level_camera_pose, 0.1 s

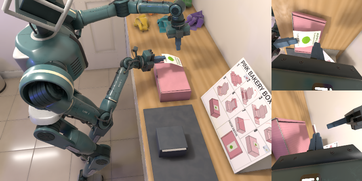R 125 751 902, 90 17 39, 18 -98 1, 0. L 205 705 932, 11 99 -13, 99 -10 10, 0. Base. Camera 917, -2 74 67, 100 3 0
R531688476590517539518402501000 L551676483511599487599490510000 B500500500

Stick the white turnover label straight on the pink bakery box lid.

R532688471591517537518402501000 L552679480511599487599490510000
